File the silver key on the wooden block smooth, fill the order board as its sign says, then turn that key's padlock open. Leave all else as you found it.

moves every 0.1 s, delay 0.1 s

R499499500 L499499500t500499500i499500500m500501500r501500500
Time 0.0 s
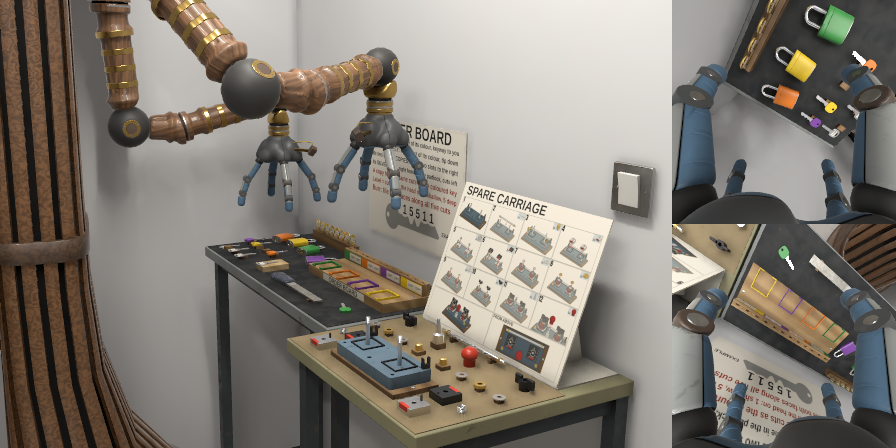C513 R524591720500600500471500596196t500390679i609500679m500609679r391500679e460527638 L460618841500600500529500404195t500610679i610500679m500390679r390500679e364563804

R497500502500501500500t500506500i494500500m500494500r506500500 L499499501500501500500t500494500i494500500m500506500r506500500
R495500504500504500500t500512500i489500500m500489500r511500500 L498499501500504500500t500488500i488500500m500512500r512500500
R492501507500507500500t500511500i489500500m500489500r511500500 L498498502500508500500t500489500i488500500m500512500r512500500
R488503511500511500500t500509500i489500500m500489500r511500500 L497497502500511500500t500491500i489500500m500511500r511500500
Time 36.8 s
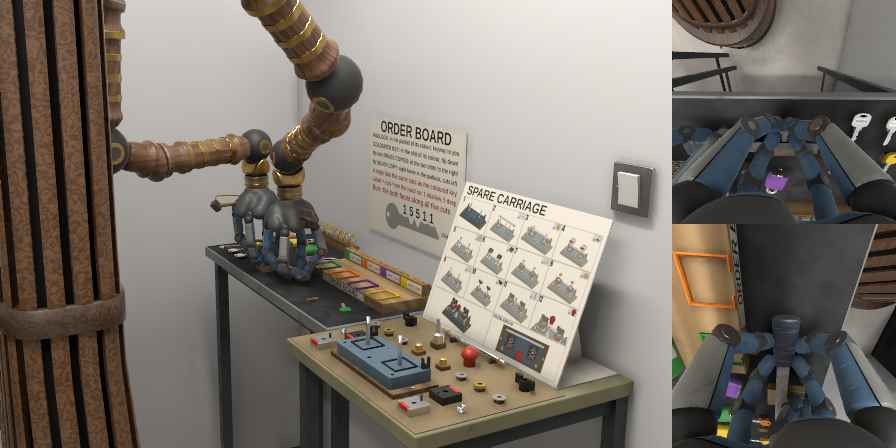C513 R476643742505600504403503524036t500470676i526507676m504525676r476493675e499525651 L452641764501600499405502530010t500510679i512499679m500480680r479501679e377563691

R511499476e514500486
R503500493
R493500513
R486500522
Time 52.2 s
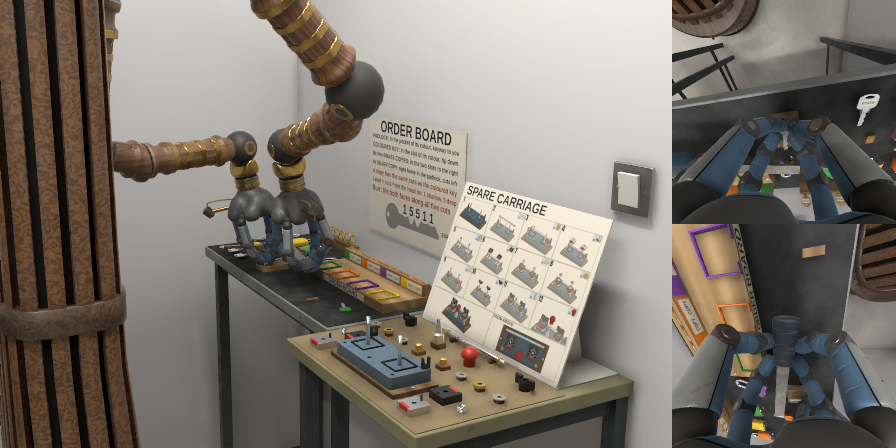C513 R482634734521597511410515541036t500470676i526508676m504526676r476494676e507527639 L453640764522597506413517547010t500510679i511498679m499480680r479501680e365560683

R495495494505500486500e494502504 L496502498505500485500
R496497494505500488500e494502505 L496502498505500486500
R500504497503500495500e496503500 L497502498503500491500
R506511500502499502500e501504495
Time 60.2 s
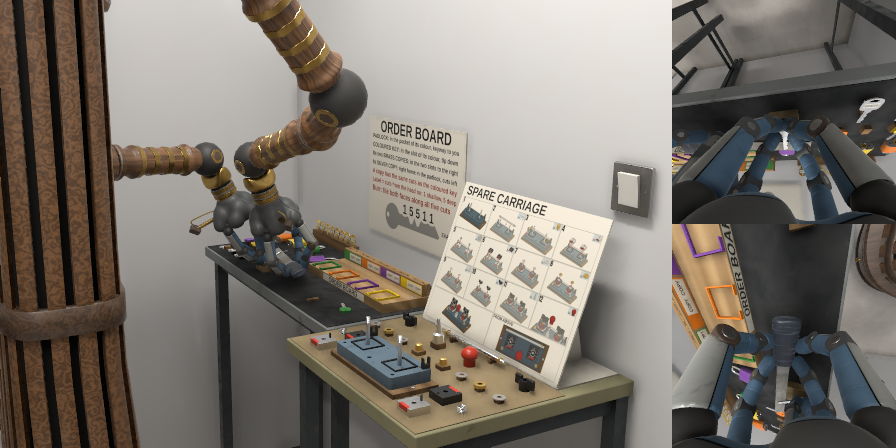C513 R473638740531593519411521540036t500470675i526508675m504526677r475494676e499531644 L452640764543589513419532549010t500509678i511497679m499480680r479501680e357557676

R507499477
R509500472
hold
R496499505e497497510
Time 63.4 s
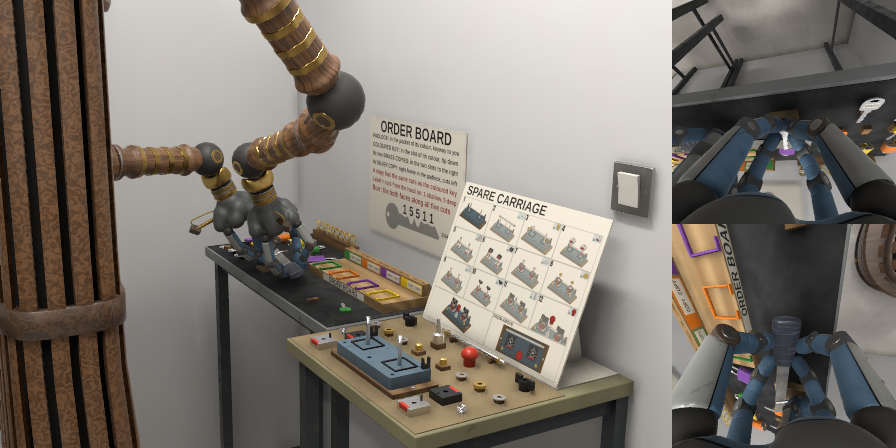C513 R472638740531593519411521540036t500470675i526508675m504526677r475494676e498532643 L452640764543589513419532549010t500509678i511497679m499480680r479501680e357557676

R507499477
R509500472
R506500478
R502499490
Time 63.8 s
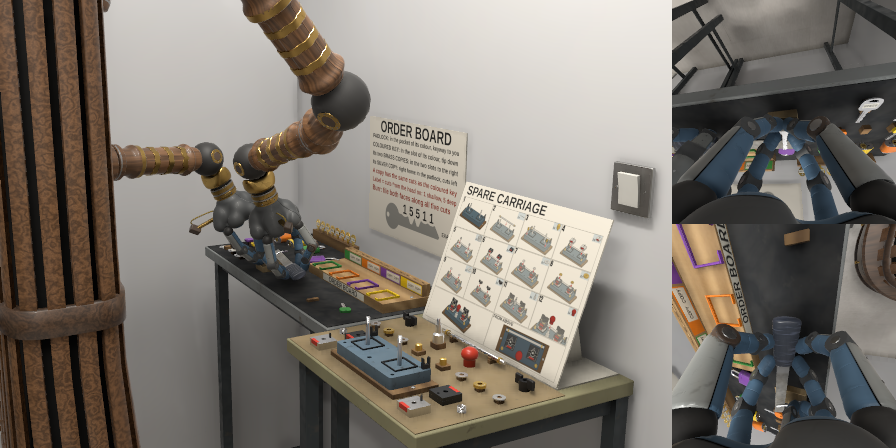C513 R475639731530593520411521540036t500470675i526508675m504526677r475494676e503533635 L453640764543590513419532549010t500509679i511498679m499480680r479500679e357557676

hold
hold
hold
R496498509
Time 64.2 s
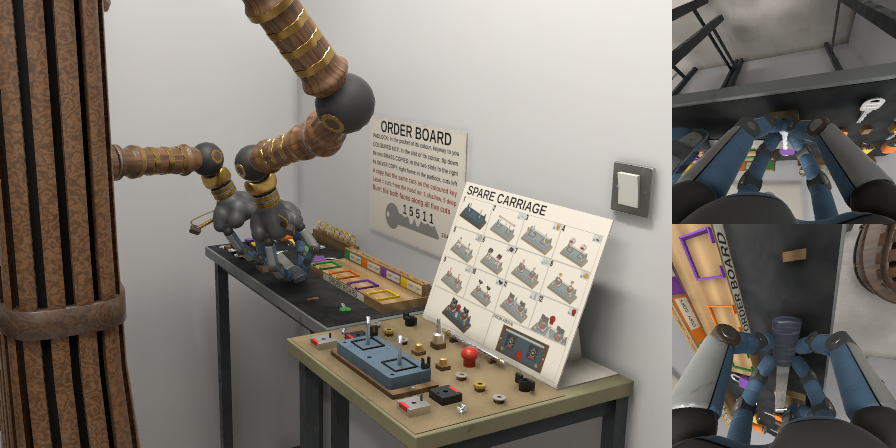C513 R475639730531593519411521540036t500470675i526508675m504526677r475494676e503533634 L452640764543589513419532549010t500509678i511497679m499480680r479500679e357557676

R492497519
R490497524
R491497521
R498498503
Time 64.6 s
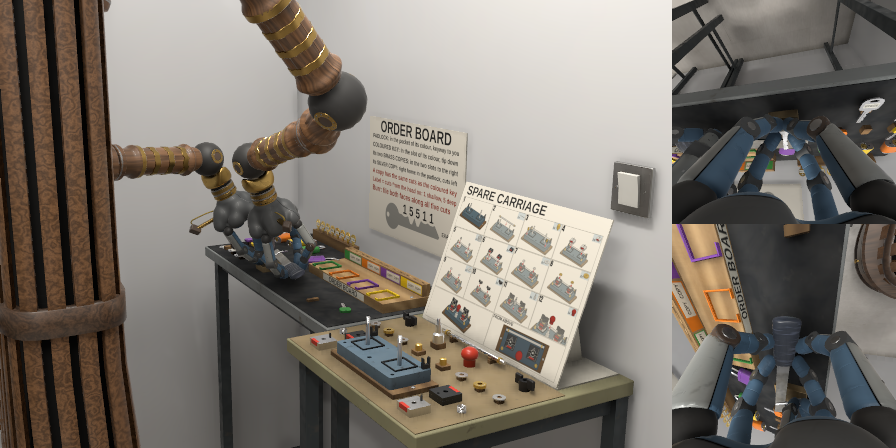C513 R472639739531593519411521540036t500470675i526508675m504526677r475494676e498532643 L452640764543590513418532549010t500509678i511497679m499480680r479501680e357557676

R505499484
R508500474e517502479
R507500475501499501500e515501483
R501499494e503500498
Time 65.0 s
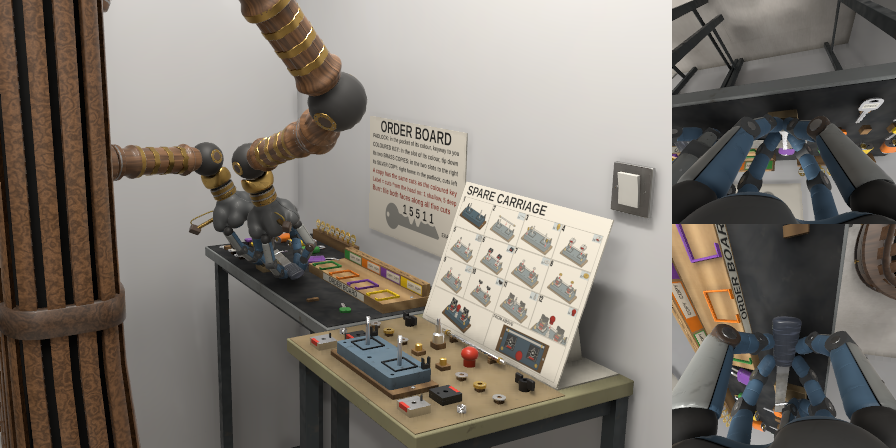C513 R474639734531593519411521540036t500470675i526508675m504526677r475494676e501532638 L452640764543589513419532549010t500509679i511498679m499480680r479500679e357557676

R493498514e490499514
R490497524e486497523
R491497522e488497520
R498498504
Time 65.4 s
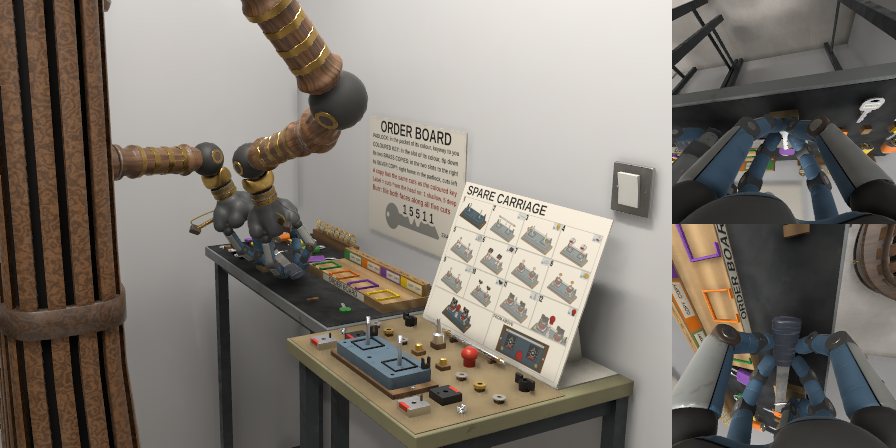C513 R472639739530593519411521540036t500470675i526508675m504526677r475494676e498531644 L452640764543589513419532549010t500509678i511497679m499480680r479501680e357558676

R504499483
R508499473
R507499475
R501499494
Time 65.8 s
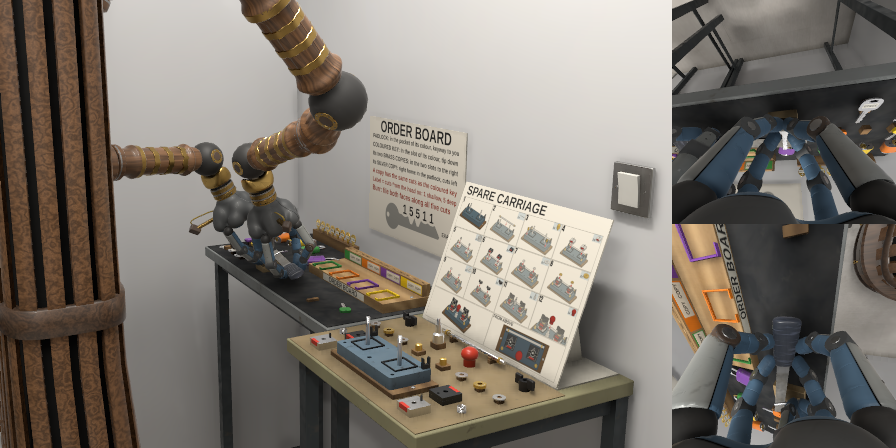C513 R474639734530593519411521539036t500470675i526508675m504526677r475494676e501533638 L452640764543589513419532549010t500509679i511498679m499480680r479500679e357557676

R494499515
R490498525
R490497522
R497497503
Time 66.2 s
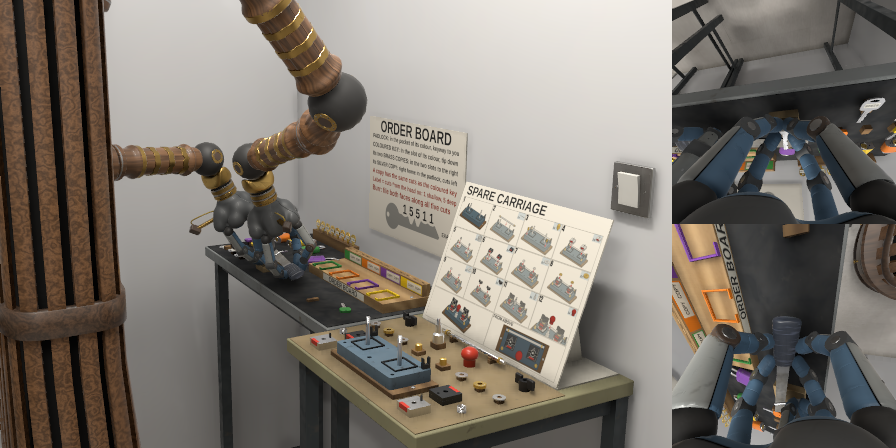C513 R472639738530593519411521540036t500470675i526508675m504526677r475494676e498532643 L452640764543589513419532549010t500509678i511497679m499480680r479501680e357557676

R505498484
R509500473e516503479
R507500475e513502481
R501499495e502501497
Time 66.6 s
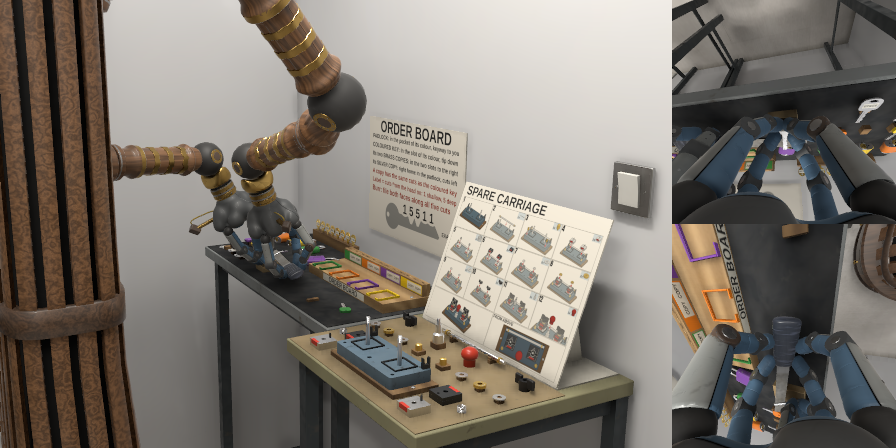C513 R474639733530593519411521540036t500470675i526508675m504526677r475494676e503533636 L452640764543589513419532549010t500509679i511498679m499480680r479500679e357557676

R493498515
R490497524
R491497522
R497498504
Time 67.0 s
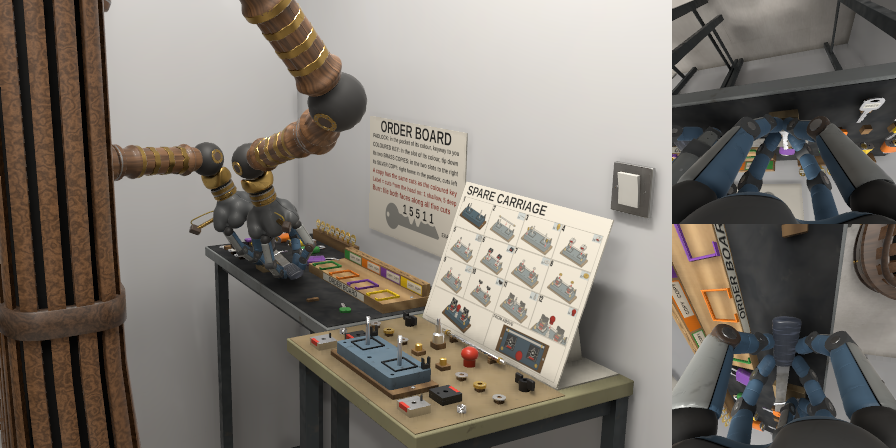C513 R472639738530593519411521540036t500470675i526508675m504526677r475494676e498532643 L452640764543589513419532549010t500509678i511497679m499480680r479501680e357557676

R504499483
R509500473
R508499475
R500499494
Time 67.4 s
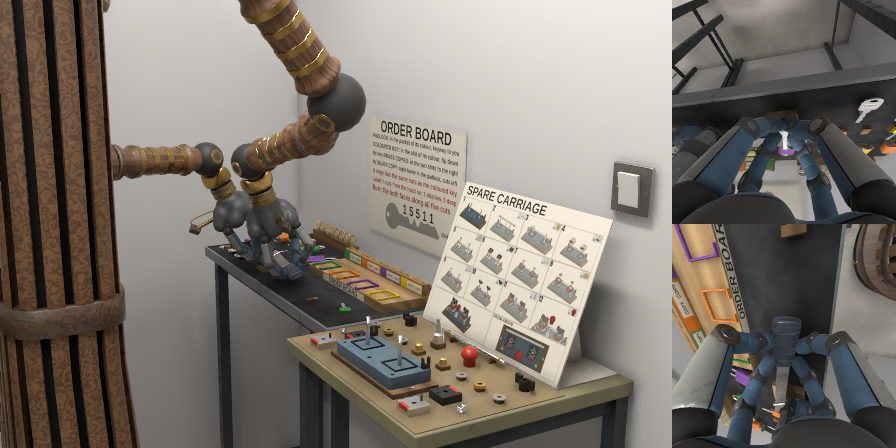C513 R474639733530593519411521540036t500470675i526508675m504526677r475494676e502534635 L452640764543589513419532549010t500509679i511498679m499480680r479500679e357557676

R493499515
R489498525e487494526
R491497522
R498497503
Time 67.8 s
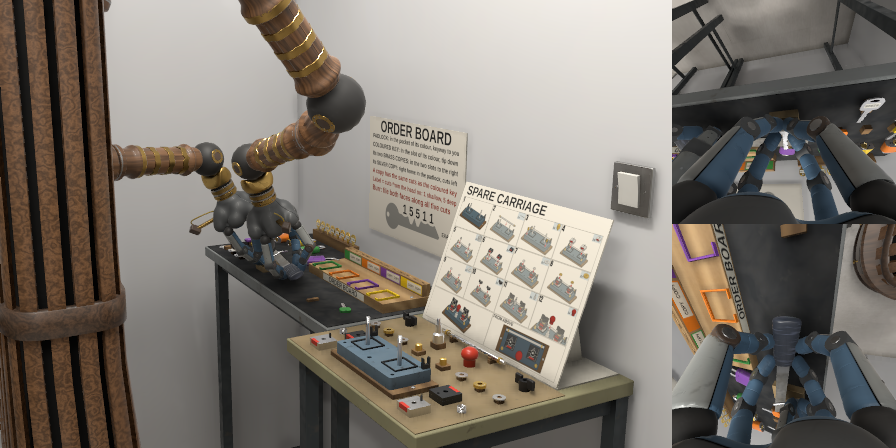C513 R472639738530593519411521540036t500470675i526508675m504526677r475494676e497532643 L452640764543589513419532549010t500509678i511497679m499480680r479501680e357557676

R505498483
R508499473
R507500476
R500500495
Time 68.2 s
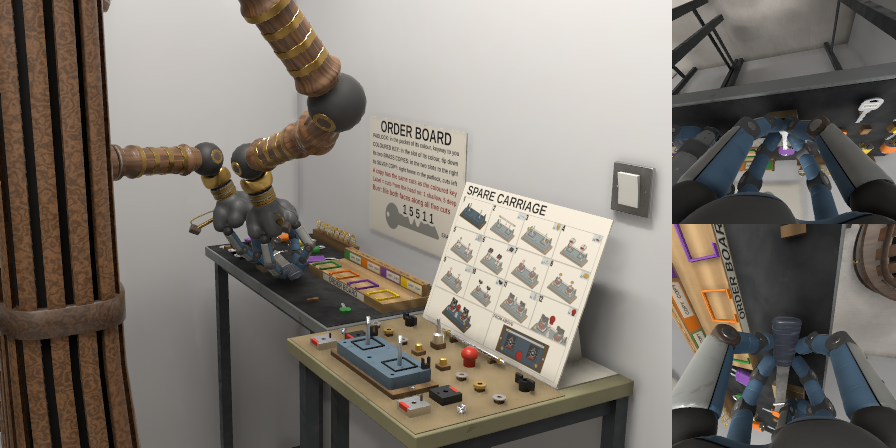C513 R473639734530593519411521540036t500470675i526508675m504526677r475494676e501533637 L452640764543589513419532549010t500509679i511498679m499480680r479500679e357557676

R493499515
R490497524
R491497522
R497498503
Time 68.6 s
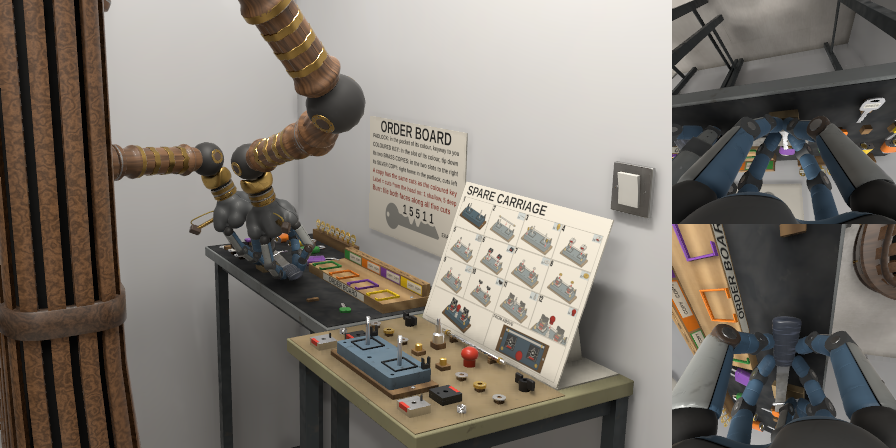C513 R472639738530593519411521540036t500470675i526508675m504526677r475494676e497533642 L452640764543589513419532549010t500509678i511497679m499480680r479501680e357557676

R504499483e511502487
R509499473
R508499476
R501499495
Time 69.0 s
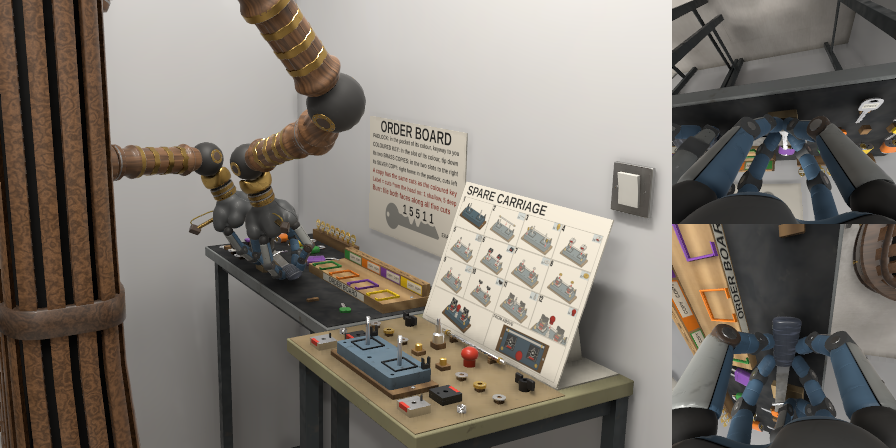C513 R473639734530593519411521540036t500470675i526508675m504526677r475494676e501533637 L452640764543589513419532549010t500509678i511498679m499480680r479501679e357557676

R493498514
R489498524
R490498522
R497498504
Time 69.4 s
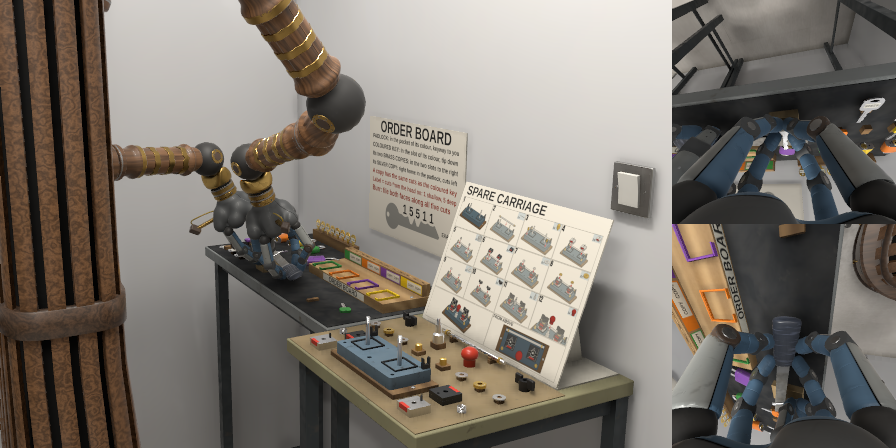C513 R472639737530593519411521540036t500470675i526508675m504526677r475494676e498533640 L453640764543590513419532549010t500509678i511497679m499480680r479501680e357557676

R505498483
R509499473t501517491m483475484r521521487
R508500474
R504500484e509500490
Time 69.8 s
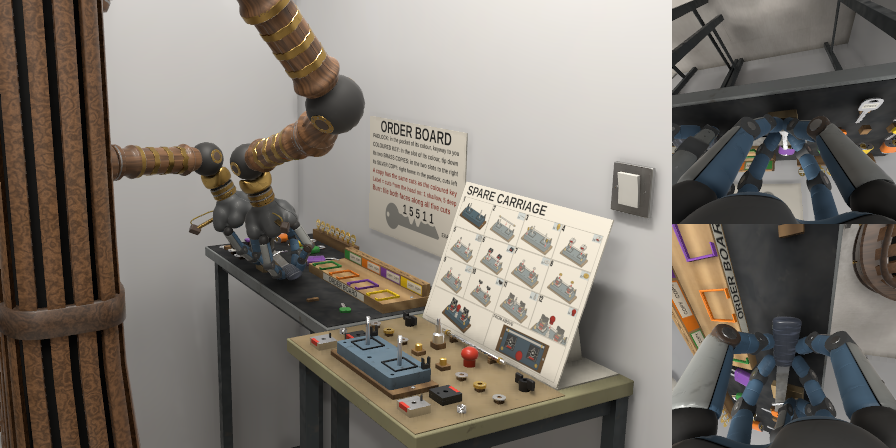C513 R473639732530593519411521540036t500470675i526508675m504526677r475494676e501535634 L452640764543590513419532549010t500509679i511498679m499480680r479500679e357557676

R500499494e504498499
Re500500501
hold
R499498501
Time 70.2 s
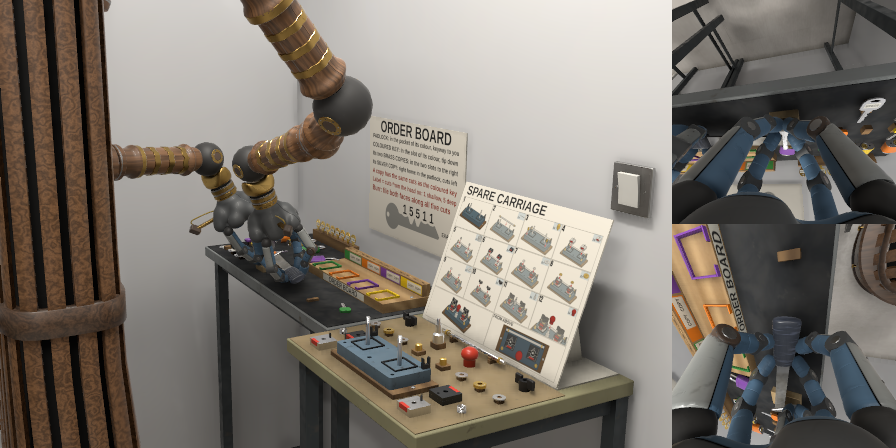C513 R474639730530593519411521540036t500470675i526508675m504526677r475494676e502534634 L453640764543590513419532549010t500509678i511497679m499480680r479500679e357557676

R496498509
R493498518
R491497524
R492497521
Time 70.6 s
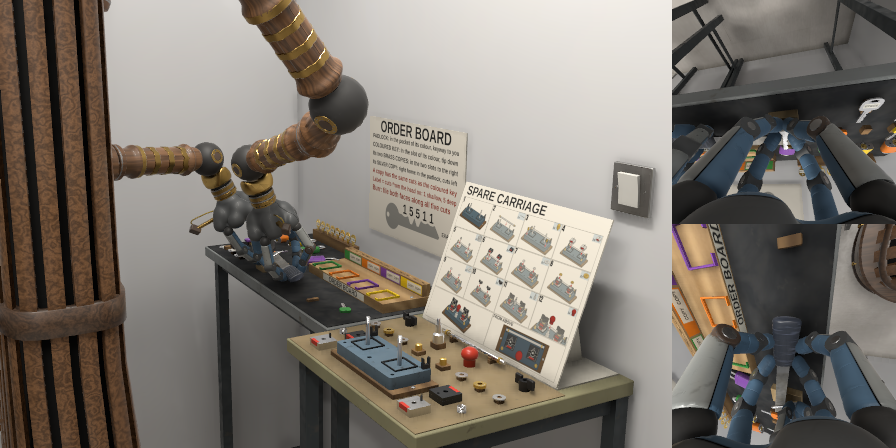C513 R472639735530593519411521540036t500470675i526508675m504526677r475494676e498533641 L452640764543590513418532549010t500509678i511497679m499480680r479501680e357557676

R498498503
R505498484502500500500
R508499473
R507500475
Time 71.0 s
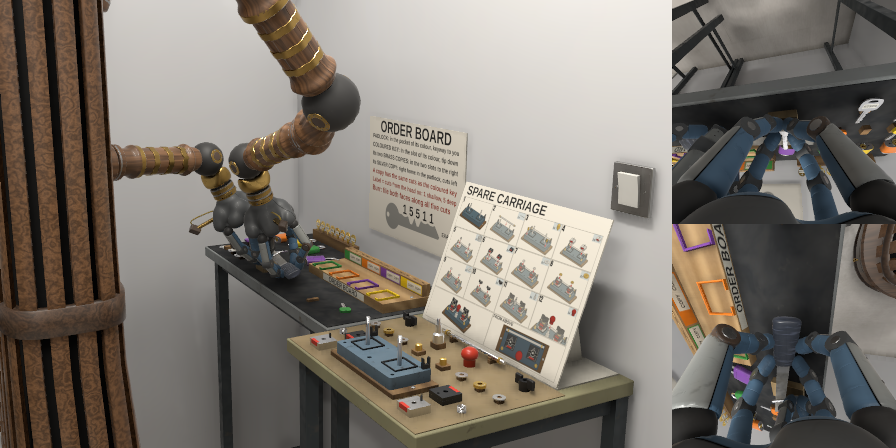C513 R472639735531593519411521540036t500470675i526508675m504526677r475494676e500534637 L452640764543589513419532549010t500509678i511498679m499480680r479500679e357557676

R501499494
R494498515
R490497525
R491497522e490494522
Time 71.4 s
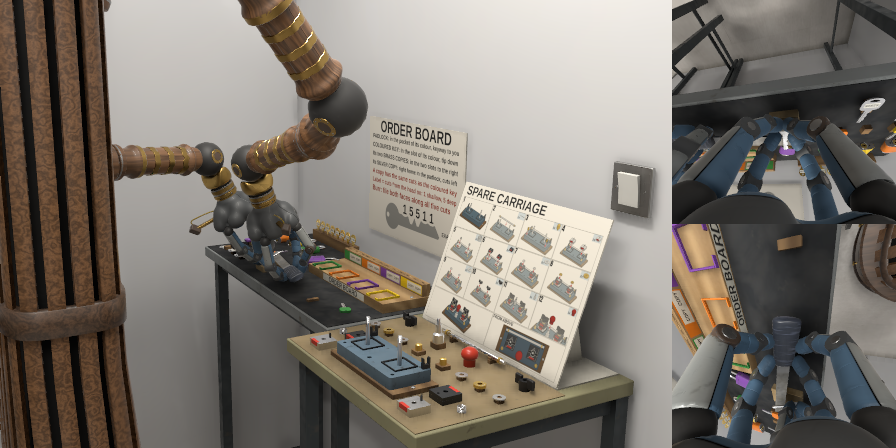C513 R472639735530593519411521540036t500470675i526508675m504526677r475494676e497534640 L453640764543590513419532549010t500509678i511497679m499480680r479501680e357557676

R498498504
R505499483
R508499473
R507499476
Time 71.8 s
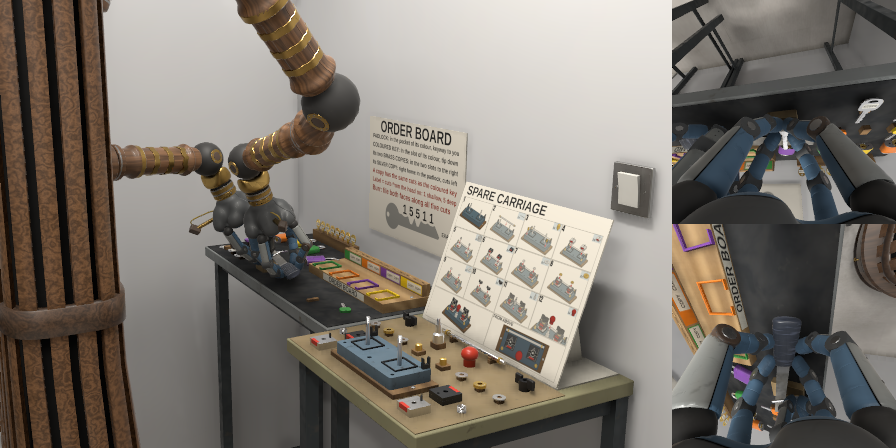C513 R472639735531593519411521540036t500470675i526508675m504526677r475494676e500534637 L452640764543589513419532549010t500509678i511498679m499480680r479501679e357557676

R501499494
R494498514
R490497525
R491497522
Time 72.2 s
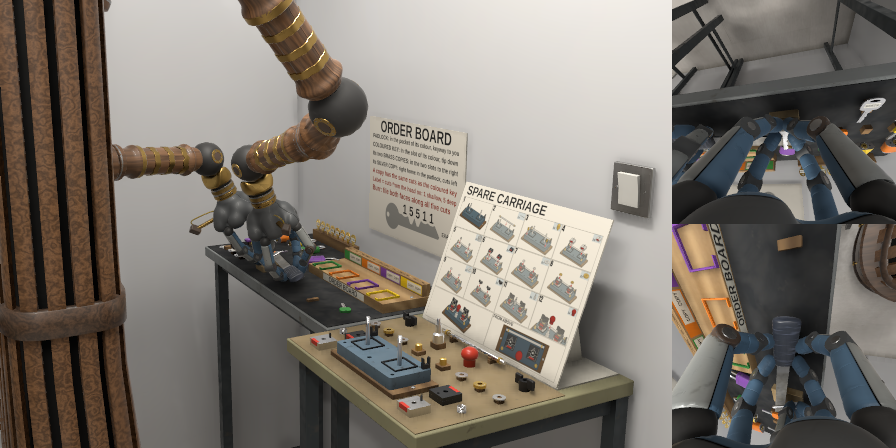C513 R472639735531593519411521540036t500470675i526508675m504526677r475494676e497534640 L453640764543590513419532549010t500509678i511497679m499480680r479501680e357557676

R497498504
R504499483
R509499473e517503478
R508499476e514502481
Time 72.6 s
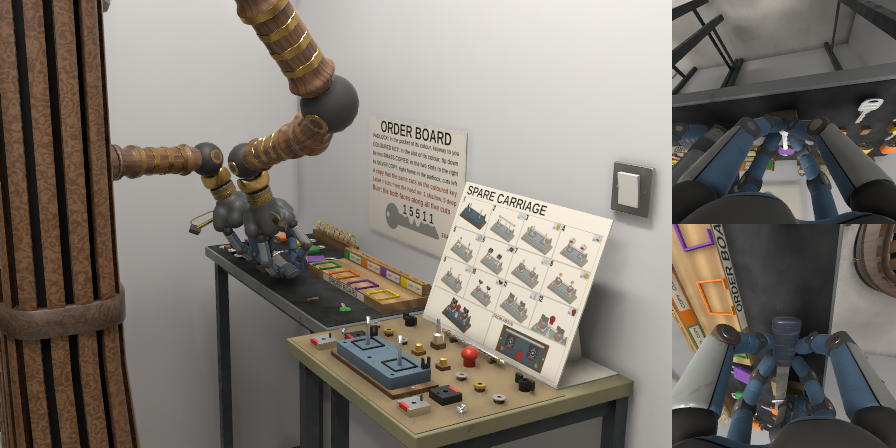C513 R472639735531593519411521540036t500470675i526508675m504526677r475494676e500534637 L452640764543589513419532549010t500509678i511498679m499480680r479501679e357557676

R501499495
R493499514
R490497524
R491497522
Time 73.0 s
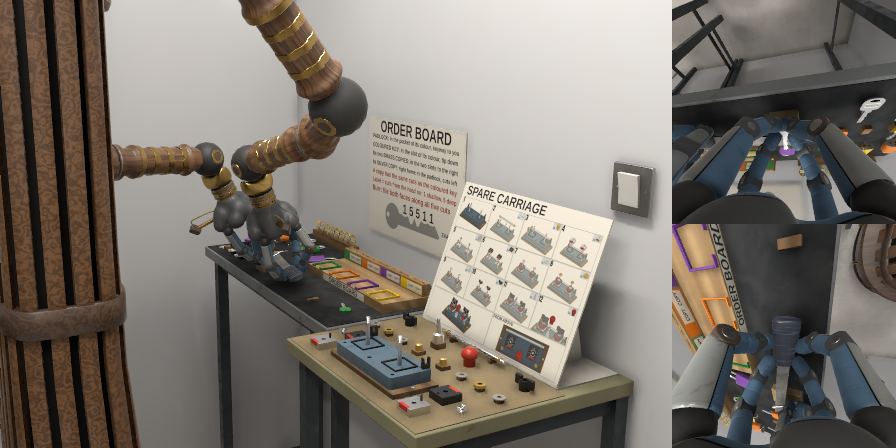C513 R473639734530593519411521540036t500470675i526508675m504526677r475494676e499534637 L453640764543590513419531549010t500509678i511497679m499480680r479501679e357557676

R498498504
R505499483
R509499473
R507499476
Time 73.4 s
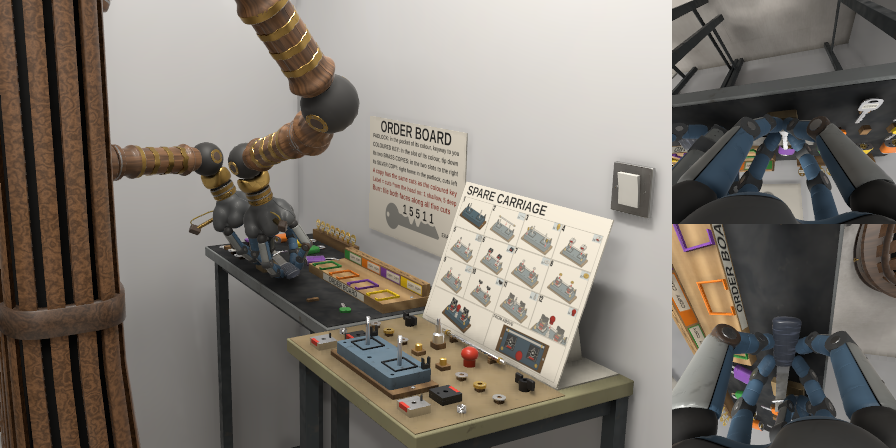C513 R472639735531593519411521540036t500470675i526508675m504526677r475494676e499535636 L452640764543589513419532549010t500509678i511498679m499480680r479501679e357557676

R501499495
R494498514
R490497524e490493525
R491497522e491493524
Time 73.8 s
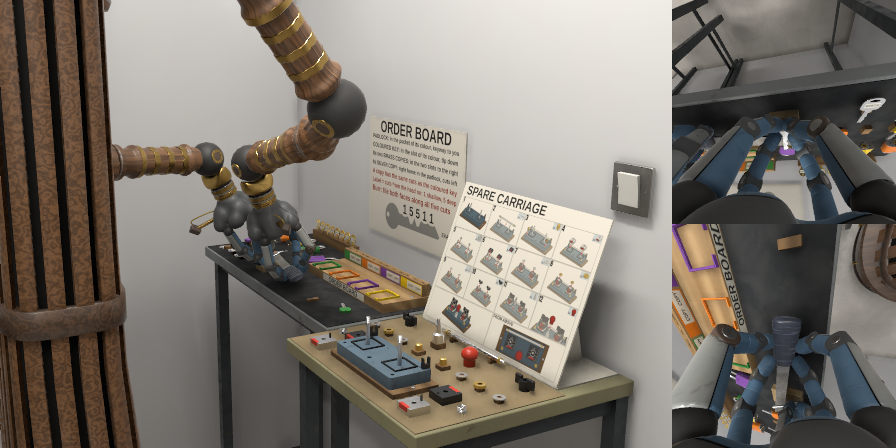C513 R473639734530593519411521540036t500470675i526508675m504526677r475494676e499535637 L453640764543590513419532549010t500509678i511497679m499480680r479501679e357557676

R498498504e499499503
R504499484
R508499473
R508499475
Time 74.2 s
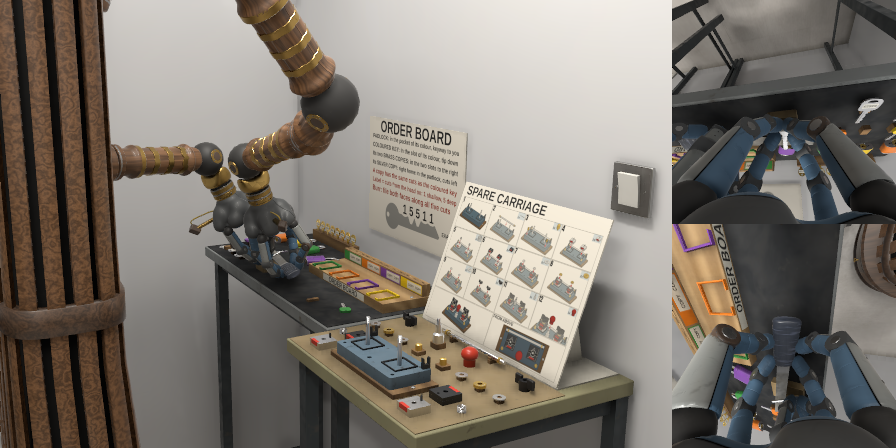C513 R472639735531593519411521540036t500470675i526508675m504526677r475494676e499535636 L452640764543589513419532549010t500509678i511498679m499480680r479501679e357557676

R501499494
R494498515
R490497525
R491497523
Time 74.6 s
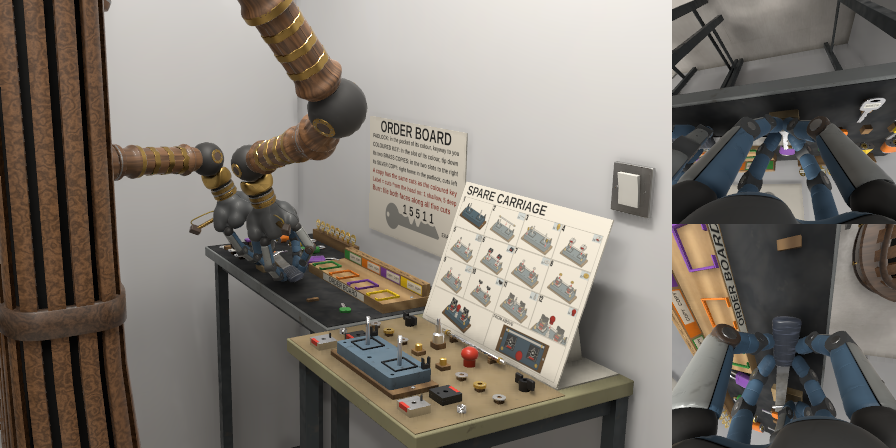C513 R472639735531593519411521540036t500470675i526508675m504526677r475494676e497534640 L453640764543590513419532549010t500509678i511497679m499480680r479501680e357557676

R497498504
R505499483
R509499473
R508499475e514503481
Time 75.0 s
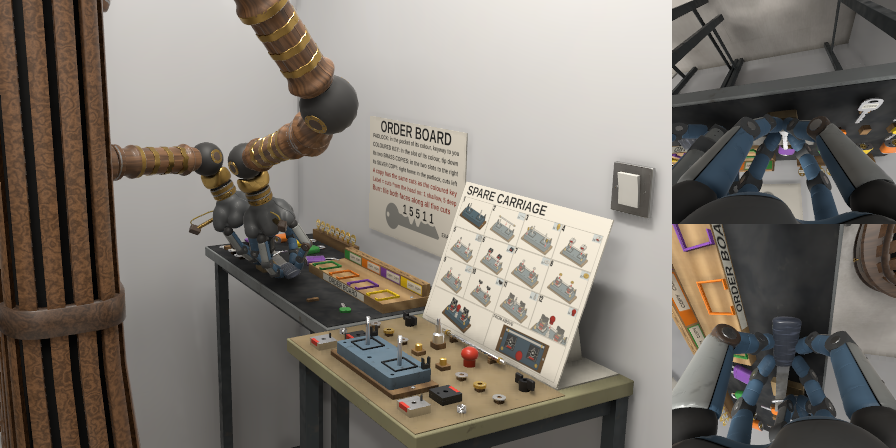C513 R472639735531593519411521540036t500470675i526508675m504526677r475494676e499535636 L452640764543589513419532549010t500509678i511497679m499480680r479501679e357557676

R501499494
R494498515
R490497525
R490497522
